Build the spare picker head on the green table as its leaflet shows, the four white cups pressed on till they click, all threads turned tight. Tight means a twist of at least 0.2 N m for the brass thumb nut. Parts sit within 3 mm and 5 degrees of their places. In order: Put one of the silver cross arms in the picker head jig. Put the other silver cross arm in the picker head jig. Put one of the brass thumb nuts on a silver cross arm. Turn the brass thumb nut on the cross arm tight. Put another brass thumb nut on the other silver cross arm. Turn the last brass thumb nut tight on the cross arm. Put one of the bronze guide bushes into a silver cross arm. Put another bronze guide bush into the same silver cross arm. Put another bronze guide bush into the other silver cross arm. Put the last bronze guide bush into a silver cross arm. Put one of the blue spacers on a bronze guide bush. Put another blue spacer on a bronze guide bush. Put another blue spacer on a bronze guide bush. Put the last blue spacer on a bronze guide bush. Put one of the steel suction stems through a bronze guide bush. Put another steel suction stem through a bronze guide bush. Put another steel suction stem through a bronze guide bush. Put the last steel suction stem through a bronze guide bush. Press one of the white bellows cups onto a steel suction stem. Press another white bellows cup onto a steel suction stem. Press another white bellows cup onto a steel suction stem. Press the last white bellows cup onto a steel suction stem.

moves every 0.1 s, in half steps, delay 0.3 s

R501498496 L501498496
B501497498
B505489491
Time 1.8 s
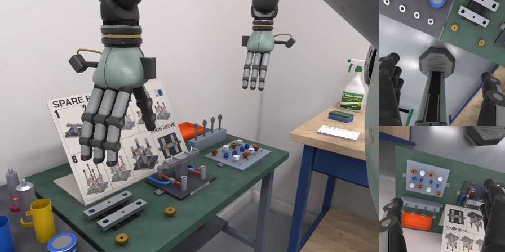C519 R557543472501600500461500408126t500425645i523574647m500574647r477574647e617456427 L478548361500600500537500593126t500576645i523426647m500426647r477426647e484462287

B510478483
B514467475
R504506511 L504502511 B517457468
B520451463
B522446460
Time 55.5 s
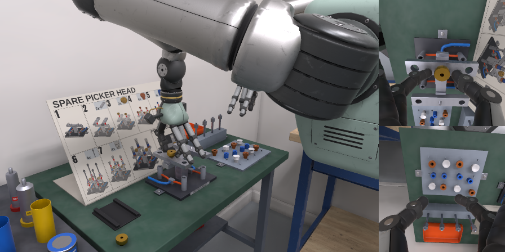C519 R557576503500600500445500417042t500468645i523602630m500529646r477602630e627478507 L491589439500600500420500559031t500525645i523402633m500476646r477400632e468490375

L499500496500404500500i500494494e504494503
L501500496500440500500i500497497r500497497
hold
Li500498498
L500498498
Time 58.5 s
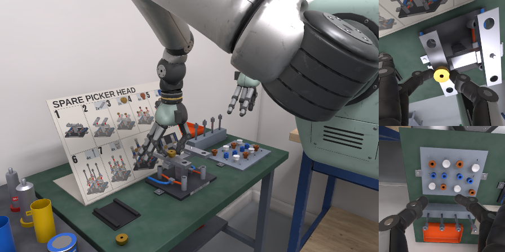C519 R557576503500600500445500417042t500468645i523602630m500529646r477602630e627479507 L491590440500600500594500535021t500520645i523415643m500481646r477416643e477475378

L501498496500562500500
L499500496500522500500
hold
hold
L499498496500496500500t500495498i500497498m500509497r500501500
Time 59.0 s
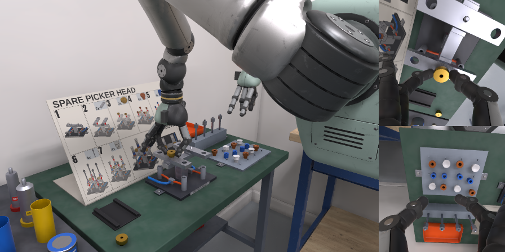C519 R557576503500600500445500417042t500468645i523602630m500529646r477602630e627479507 L491590440500600500592500461021t500520645i523415643m500481646r477417643e480472379

L499498496500488500500t500498499i500499499m500503499
L499498496500454500500t500501500i500499500m500499500r500499500
L501498496500416500500
L501498496502398500500t500501500i500498499m500499500
L500498498502394500500r500501500
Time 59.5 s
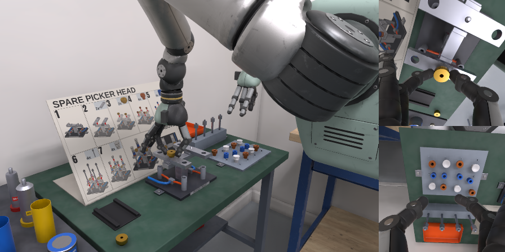C519 R557576503500600500445500417042t500468645i523602630m500529646r477602630e627479507 L491590440500600500593500464022t500521645i523416643m500481646r477419644e479472379

L500498498500396498500t500504500i500497498m500498500r500497498
L500498500500398498500i500497498m500498500
L500498498500398500500i500496498r500496497
L501500496500396500500i500490493r500490493e490522500
L501498496502396500500i500492495m500499500r500488492
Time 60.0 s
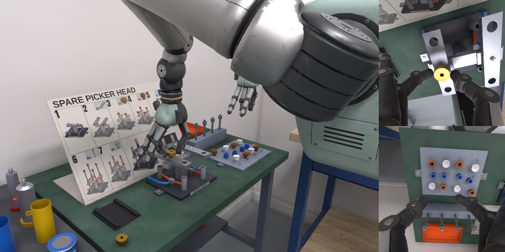C519 R557576503500600500445500417042t500468645i523602630m500529646r477602630e627479507 L491590439500600500586500551027t500523645i523415642m500479646r477417643e474479377

L501498496500394500500i500489492r500488492
L500498498500396500500i500491492r500492493
L500500498500398500500r500495496
L500500498500396500500i500493494r500496497e492520500
L500498498500396500500i500493494
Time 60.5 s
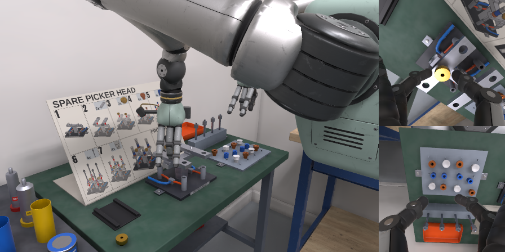C519 R557576503500600500445500417042t500468645i523602630m500529646r477602630e627479507 L491590439500600500495500600031t500526645i523405635m500477646r477401633e471485375

L501498496502396500500i500496496
L501500496502396500500i500498498e500502500
L501500496500396498500e504494503
L502496498500396498500e500504502
L502498498500398498500e502498502
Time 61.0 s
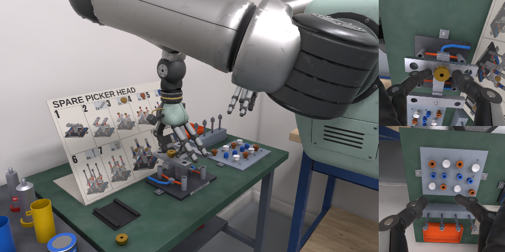C519 R557576503500600500445500417042t500468645i523602630m500529646r477602630e627478507 L491590440500600500420500559031t500526645i523398630m500476646r477398630e468491375

L501500496500402500500
L501498496500440500500
L501498496500480500500
hold
hold
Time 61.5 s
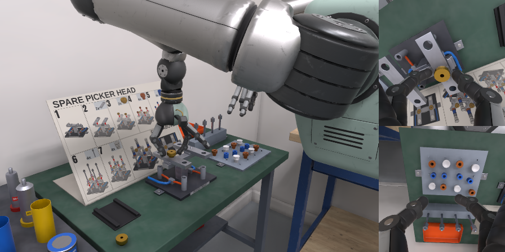C519 R557576503500600500445500417042t500468645i523602630m500529646r477602630e627478507 L491590439500600500405500468032t500526645i523397629m500476646r477397629e468490375

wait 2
L500500498500504500500t500497500m500503500
L500500498500506500500t500495500m500504500
hold
L501500496502510500500t500498500m500501500
L501500496500544500500t500497499i500501501m500504499r500501501e504488501
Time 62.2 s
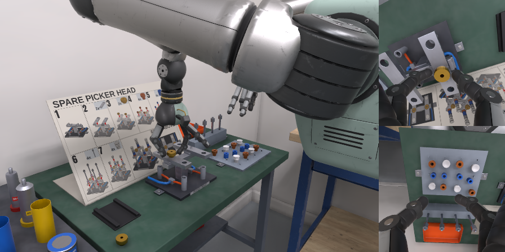C519 R557576503500600500445500417042t500468645i523602630m500529646r477602630e627479507 L491590439500600500409500460031t500526645i523397629m500476646r477397629e468491375

L501498496500582500500t500494498i500506505m500509497r500506505
L500498498500600500500t500492497m500512496
L500498498500602500500i500506505m500510497r500506505e511478506
L500498498500604500500t500492498i500506505m500511497r500506505
L500498498500602500500i500506505r500506505
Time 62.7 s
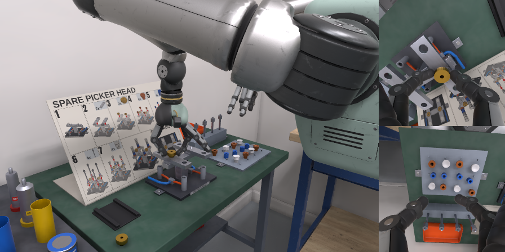C519 R557576503500600500445500417042t500468645i523602630m500529646r477602630e627479507 L491590439500600500400500493023t500522645i523399630m500481646r477399630e469489375

L500498498502604500500i500507505r500507505
L502498498502604500500e515476507
L502498498500602502500
L502500498500604502500t500492497i500504502r500504502
L502500498500602500500
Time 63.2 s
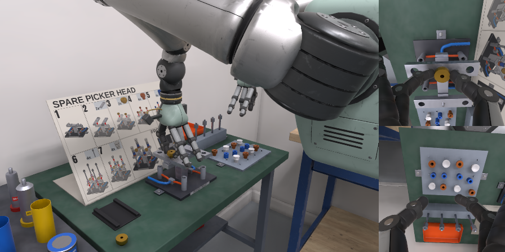C519 R557576503500600500445500417042t500468645i523602630m500529646r477602630e627478507 L491590439500600500439500579021t500521645i523408638m500482646r477408638e471483376

L503498496500602500500i500504502r500504502e517478508
L503498496500602500500i500505503r500505502e511486506
L503500496500604500500e503498505
L503500496500602500500i500504502m500511496r500505502
L501498496500604500500i500501500r500504502e500504502
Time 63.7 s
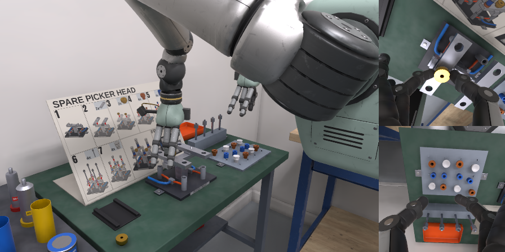C519 R557576503500600500445500417042t500468645i523602630m500529646r477602630e627479507 L491590440500600500531500595021t500521644i523415642m500482646r477415642e476476378

L501498496500604500500
L501500494500604500500t500493498i500502500
L501500494500602500500
L501500494500596500500i500503501
L501500496500560500500
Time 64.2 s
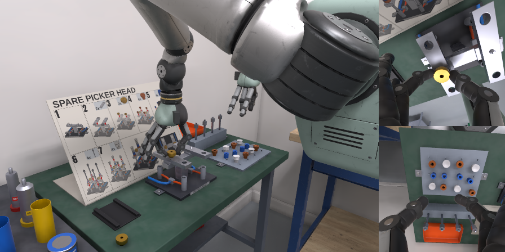C519 R557576503500600500445500417042t500468645i523602630m500529646r477602630e627479507 L491590440500600500596500526021t500520644i523419644m500481646r477421645e477475378

L501500496500522500500
hold
hold
L499498494500498500500t500495498m500509497
L499498494500488500500t500498499m500503499
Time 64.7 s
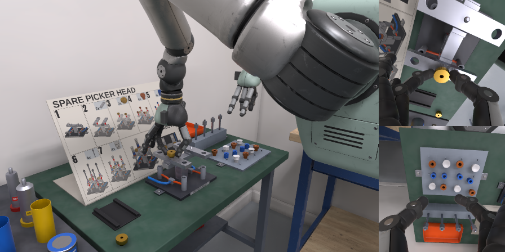C519 R557576503500600500445500417042t500468645i523602630m500529646r477602630e627478507 L491590440500600500593500462021t500520644i523422645m500481646r477422645e480471380

L499498494500452500500t500501500m500499500
L499498494500416500500
L499498496500400500500t500501500
L500498498502396500500t500501500m500499500e484522497
L500500500502396500500t500502500i500498499m500498500r500498499
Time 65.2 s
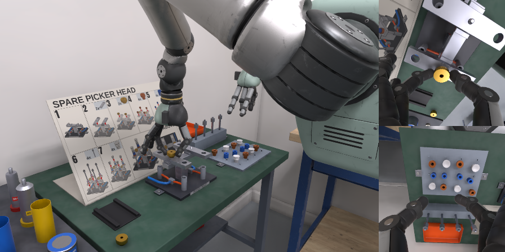C519 R557576504500600500445500417042t500468645i523602630m500529646r477602630e627478507 L491590440500600500595500470023t500521644i523422645m500480646r477422645e479472379

L500498500500396498500t500502500
L500498498500398498500t500502500
L501498496500398500500i500492496m500499500r500492496
L501500496500396500500i500485491m500499500r500486492e490522500
L501498496500396500500i500484490m500499500r500486492
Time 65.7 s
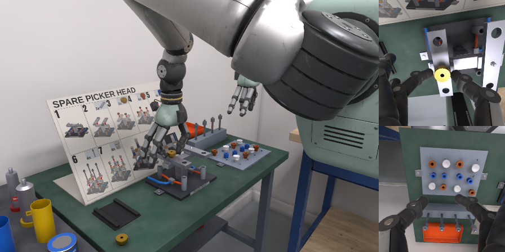C519 R557576503500600500445500417042t500468645i523602630m500529646r477602630e627478507 L491590439500600500574500568028t500524645i523421644m500478646r477421645e474479377

L501498496500398500500i500486491m500499500r500487491
L502500498502398500500i500490493r500490492
L500500498502394500500r500493494e492524500
L500498498500396498500i500497497r500495496
L500498498500396498500
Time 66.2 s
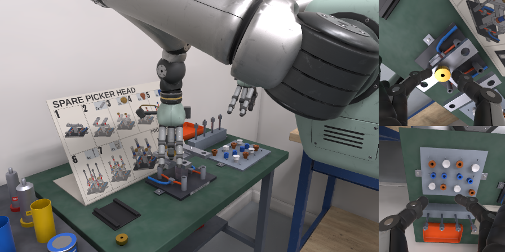C519 R557576503500600500445500417042t500468645i523602630m500529646r477602630e627478507 L491590439500600500495500600030t500525645i523406636m500477646r477407637e471485376

L501498496500396500500e494520501
L501498496500398500500e501502504
L501500496500396500500e503496505
L502500498500398500500
L502498498500404498500e504496503
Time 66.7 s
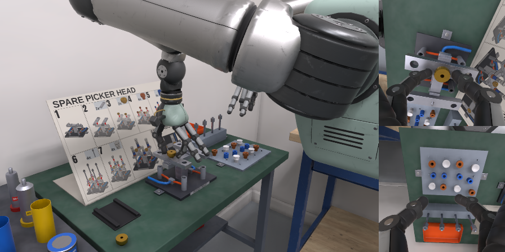C519 R557576503500600500445500417042t500468645i523602630m500529646r477602630e627479507 L491590439500600500409500542031t500525645i523398629m500476646r477397629e468491375

L499498496500440498500
L501498496500480500500
hold
L500498498
Lt500499500m500501500
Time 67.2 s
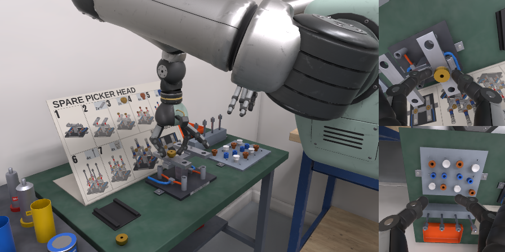C519 R557576503500600500445500417042t500468645i523602630m500529646r477602630e627479507 L491590439500600500408500460031t500525645i523398629m500476646r477397629e469490375

L500498498500504500500t500496500m500504500
L500500498502506500500
Lt500496500m500504500
L501498496500510500500t500499500i500500501
L501498496500544500500t500496499i500502502m500507498r500502502e507486506
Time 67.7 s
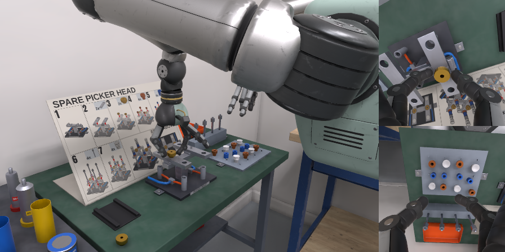C519 R557576503500600500445500417042t500468645i523602630m500529646r477602630e627479507 L491590439500600500408500460029t500524645i523398629m500478646r477397629e469490375

L500500498500582500500t500493498i500506505m500511496r500506505
L500500498500598502500t500493497i500506505r500508506
L500498498500604502500t500491497i500506505m500512496r500507505
L501498496500606500500i500506505r500506505e515476507
L501498496500604500500i500507505r500507504
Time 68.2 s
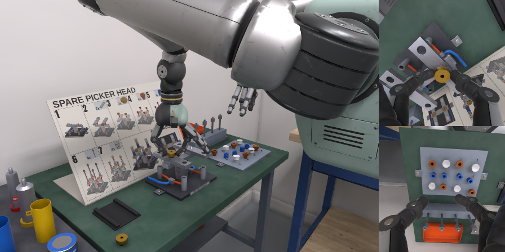C519 R557576503500600500445500417042t500468645i523602630m500529646r477602630e627478507 L491590439500600500400500502022t500521645i523401632m500482646r477401632e469487375

L500498498500604500500i500507505r500507504
L500500498500604500500i500507504r500504503
L501500496500602500500i500507504e516476510
L503498496500602500500
L503500496500602500500i500506503
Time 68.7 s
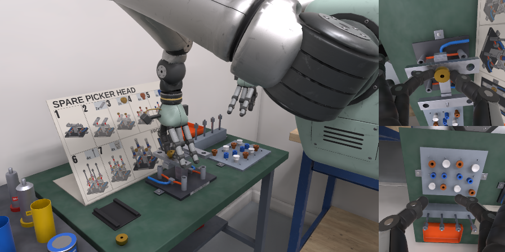C519 R557576503500600500445500417042t500468645i523602630m500529646r477602630e627479507 L491590439500600500439500580021t500521644i523409638m500482646r477412641e473481377

L501500496500604500500e505494503
L501498496502604500500i500505502
L501498496502602500500e500504502
L503500496500604502500e497506504
L501500496500604502500
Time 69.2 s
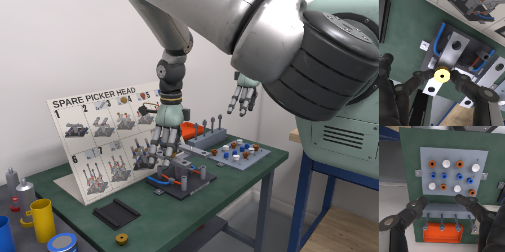C519 R557576503500600500445500417042t500468645i523602630m500529646r477602630e627479507 L491590439500600500541500591021t500521644i523419644m500482646r477411640e476476378

L501500496500606500500e500504502
L501500496500604500500
L501500496500602500500
L501500496500596500500
L501500496500560500500
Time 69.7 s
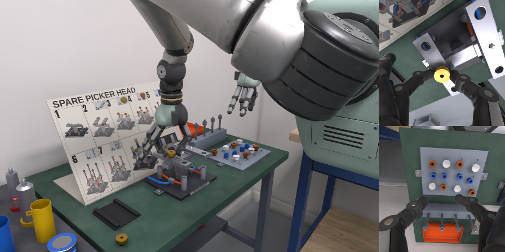C519 R557576503500600500445500417042t500468645i523602630m500529646r477602630e627479507 L491591440500600500599500516021t500520644i523421645m500482646r477411640e477475378

L501500496500520500500
hold
L501498496500500500500
Lt500494498i500501500m500509497
L501498496500498500500t500498499m500503499
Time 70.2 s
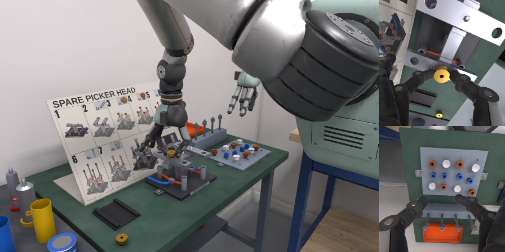C519 R557576503500600500445500417042t500468645i523602630m500529646r477602630e627479507 L491591440500600500592500461021t500520644i523421645m500482646r477411640e479472379

L501496496500488500500t500501500i500499500m500499500
L501496496500452500500i500499500
L500498498500416500500t500501500
L498498498502400500500t500501500m500500499
L498498498502398500500t500503500m500499500
L501498496500394498500m500498500
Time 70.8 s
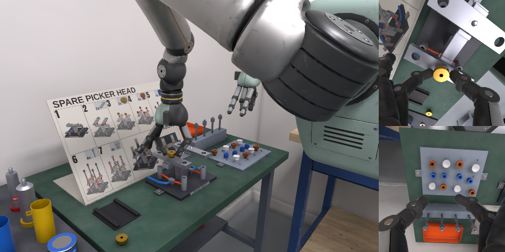C519 R557576503500600500445500417042t500468645i523602630m500529646r477602630e627479507 L491590439500600500599500486025t500521644i523421645m500479646r477411640e479473379

L500500498500394498500t500503500e488522500
L500500498500396500500t500501500i500492496r500495497
L503498496500396500500i500485491m500499500r500494496
L501498496500398500500t500501500i500484490m500499500
L500498498500396500500i500485490r500491493
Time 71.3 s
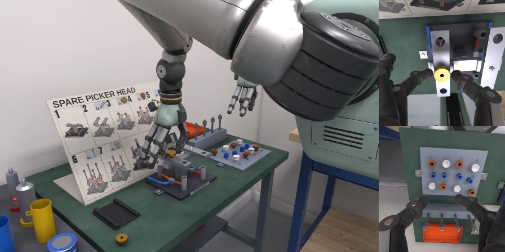C519 R557576503500600500445500417042t500468645i523602630m500529646r477602630e627479507 L491590440500600500574500567029t500524644i523421645m500478646r477411640e474480377

L500498498502396500500i500490493r500491493
L500498498502396500500i500494495r500495495e492520498
L501500496500396500500r500496496
L500498498500396500500i500498498r500496496
L500498498500398498500i500497498r500498498
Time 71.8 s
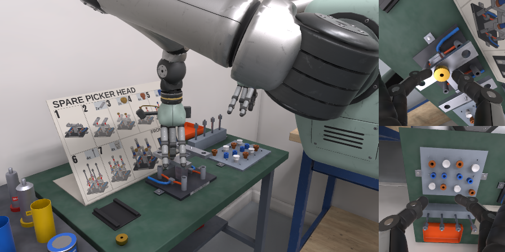C519 R557576503500600500445500417042t500468645i523602630m500529646r477602630e627478507 L491590440500600500485500599031t500525644i523400632m500477646r477402633e470487375

L501500496500398498500e498504500
L501500496500396500500e503496505
L503498496500396500500r500498498
L503498496500398500500i500499499e502498502
L499500496500402500500r500496497e504492503
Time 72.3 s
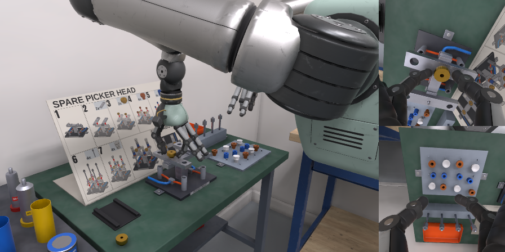C519 R557576503500600500445500417042t500468645i523602630m500529646r477602630e627479507 L491590439500600500406500533031t500526644i523399630m500477646r477403634e468491375

L500498498502440500500
L500498498500480500500r500495496
Lr500496496
Lr500496496
hold
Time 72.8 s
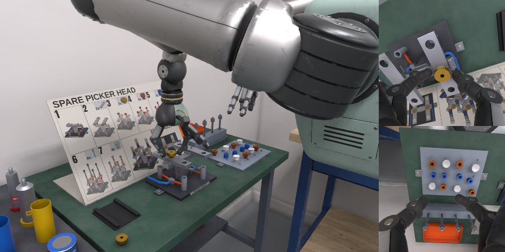C519 R557576503500600500445500417042t500468645i523602630m500529646r477602630e627478507 L491590439500600500409500460031t500526644i523397629m500477646r477402633e468491375

Lr500498498
hold
L501500494
hold
Lr500495495
L500498498
hold
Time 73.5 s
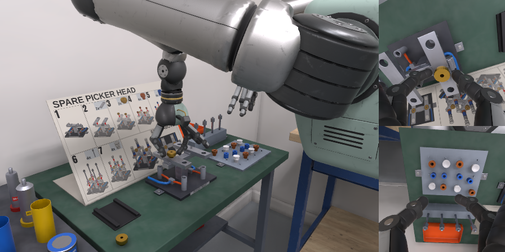C519 R557576503500600500445500417042t500468645i523602630m500529646r477602630e627478507 L491590439500600500409499459031t500526644i523397629m500477646r477402634e468491375

L500498498502502500500t500498500m500503500
L500500498502504500500t500496500m500504500
L498500498500506498500m500504500
Lt500496500m500504500
L500500498500524500500t500501500m500501500
L501500496500566502500t500498499i500502502m500506498r500496497
L501500496500596502500t500495498i500506505m500511496r500500499e511478506
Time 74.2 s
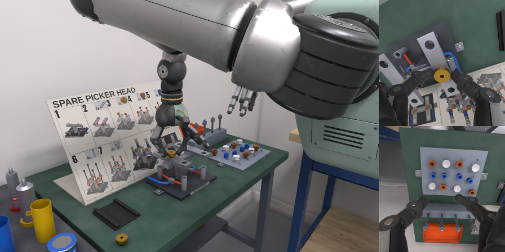C519 R557576503500600500445500417042t500468645i523602630m500529646r477602630e627478507 L491590439500600500408500461027t500524644i523397629m500479646r477402633e468491375

L500498498500606500500t500493498m500512496r500504503
L500498498500606500500i500506505r500506505
L500498498500606500500t500493498i500506505r500506505e513476507
L500498498500606500500i500507505r500507505
L500498498500606500500i500507505
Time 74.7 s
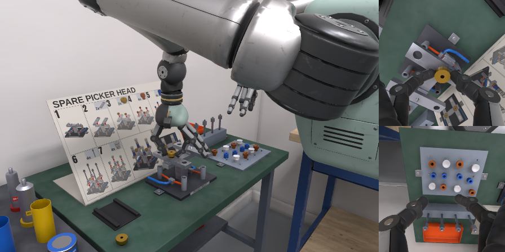C519 R557576503500600500445500417042t500468645i523602630m500529646r477602630e627479507 L491591439500600500403500523022t500522644i523402633m500482646r477403633e470487376

L500498498502606500500t500493498i500506504m500511496r500505503
L500498498502608500500i500506503r500505503e517474508
L503498496500604500500
L503498496500604502500i500504502r500505502
L502498498500606500500i500505503
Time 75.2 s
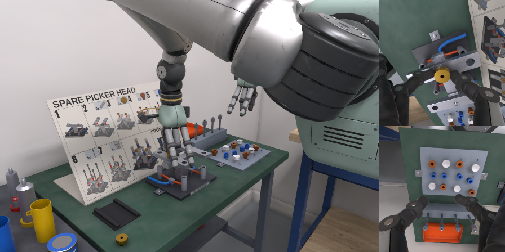C519 R557576503500600500445500417042t500468645i523602630m500529646r477602630e627479507 L491591439500600500468500595022t500521644i523411640m500482646r477411640e473481377

L503498496500606500500i500506503r500504502e503498505
L501498496500606500500i500504502r500505502e498506502
L501500496500604500500e498506502
L503498496500608500500i500502501e500504502
L503498496500606500500e498506502
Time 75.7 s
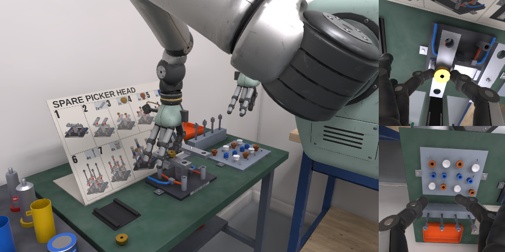C519 R557576503500600500445500417042t500468645i523602630m500529646r477602630e627478507 L491591440500600500562500578022t500521644i523419644m500482646r477418643e477476378

L501498496500582500500
L501498496500538500500
hold
hold
L501498494500498500500t500495499m500509498
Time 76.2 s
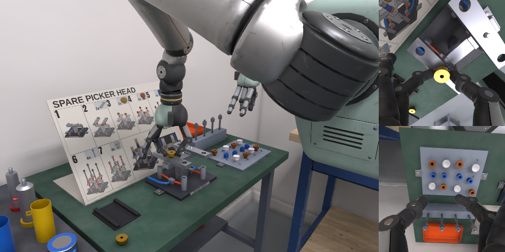C519 R557576503500600500445500417042t500468645i523602630m500529646r477602630e627479507 L491591440500600500600500498021t500521644i523422645m500482646r477422645e477476378

L501498494500488500500t500498499m500503499
L501498496502452500500t500501500m500500499
L501498496502414500500m500500499
L501498496500396498500t500501500m500499500
L499498496500396498500t500501500
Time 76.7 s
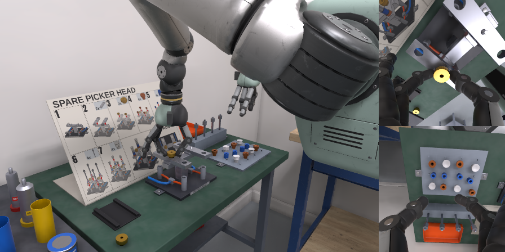C519 R557576503500600500445500417042t500468645i523602630m500529646r477602630e627479507 L491591440500600500600500501023t500521644i523422645m500480646r477422645e477476378

L498498498500392500500t500502500m500499500
L500498498500394500500t500502500
L500500498500394500500e490522500
L500500498500396500500i500493496m500499500r500493497
L500498498500392500500i500486492m500498500r500487493
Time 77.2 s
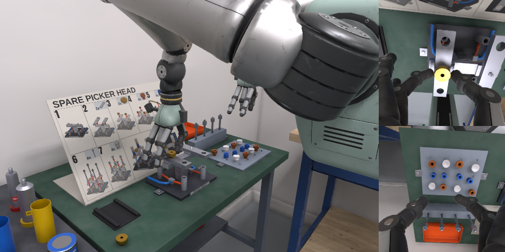C519 R557576503500600500445500417042t500468645i523602630m500529646r477602630e627479507 L491590439500600500555500583027t500523644i523422645m500479646r477422645e472483376

L500498498502392500500t500501500i500486492r500486492
L500498498502394500500i500487491r500487491e492520498
L501500496500402498500t500501501i500488491m500499501r500489492
L501498496500438500500r500492494
L502498498500476500500i500494495r500495496
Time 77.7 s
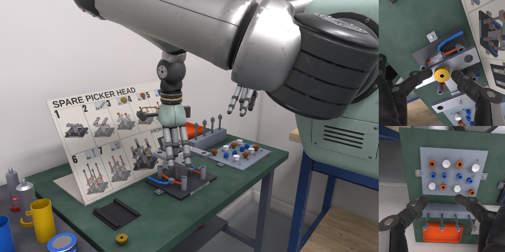C519 R557576503500600500445500417042t500468645i523602630m500529646r477602630e627478507 L491591439500600500469500595030t500524644i523411639m500477646r477411639e469489375

Lr500496497
hold
L501500496500502500500t500498500i500499499m500502500
L501500496500504500500t500494500m500506500
L501498496500506500500
L501498496500506500500t500494500m500506500
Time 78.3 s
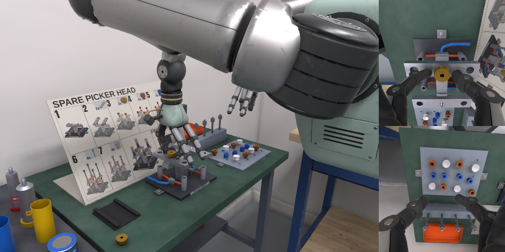C519 R557576503500600500445500417042t500468645i523602630m500529646r477602630e627478507 L491591439500600500429500570032t500526645i523398630m500476647r477398630e468492375

L501498496500510500500t500498499m500502499
L503498496500538500500t500488496i500502502m500518493r500502502
L503500496500564500500t500477490i500505504m500533483r500506505
L500500498500562500500t500469484i500506505m500542474e507484504
L500498498502546500500i500506505m500540475r500506505
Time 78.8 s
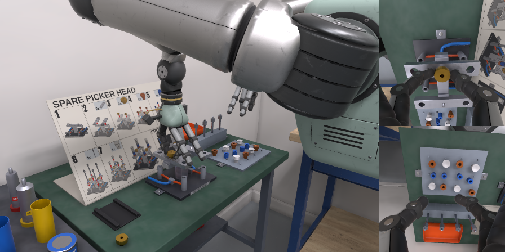C519 R557576503500600500445500417042t500468645i523602630m500529646r477602630e627478507 L491591439500600500432500573024t500522646i523398629m500481647r477398629e468491375

L500498498502538500500i500506505m500541475r500506505
L501496496500538500500i500507505r500507505
L501496496500536500500i500507504r500507505
L503498496500536500500i500507504
L503496496500536500500i500507504r500505503
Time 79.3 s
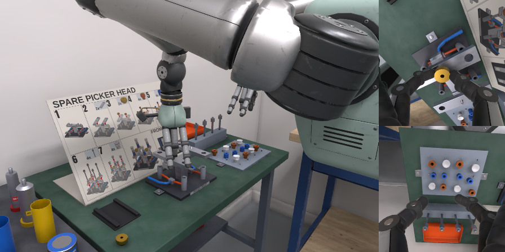C519 R557576503500600500445500417042t500468645i523602630m500529646r477602630e627479507 L491591439500600500476500597019t500520644i523405635m500483646r477405635e469488375

L501496496502538500500i500507504r500503502
L501498496502536500500i500507504
L501498496500536500500i500507503r500502501
L503496496500536500500r500501500
L503496496500536500500
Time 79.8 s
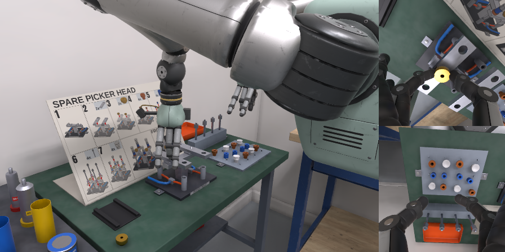C519 R557576503500600500445500417042t500468645i523602630m500529646r477602630e627479507 L491591439500600500511500599019t500520644i523416642m500483646r477413641e470486376

L501498496500538500500r500502501e507488506
L501498496502538500500r500504502
L503496496502536500500
L501496496500536500500
L501498496500536500500r500503501
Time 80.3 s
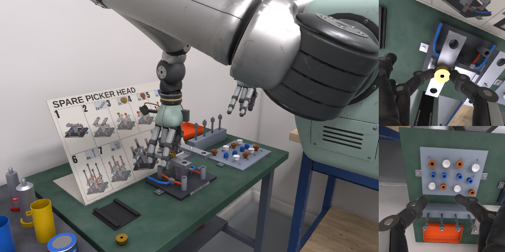C519 R557576503500600500445500417042t500468645i523602630m500529646r477602630e627478507 L491591439500600500545500589019t500520644i523423645m500483646r477415642e471484376

L501498496500536500500
L501496496500536500500
L501498496500538500500r500502501
L501498496502536500500
L501496496502536500500
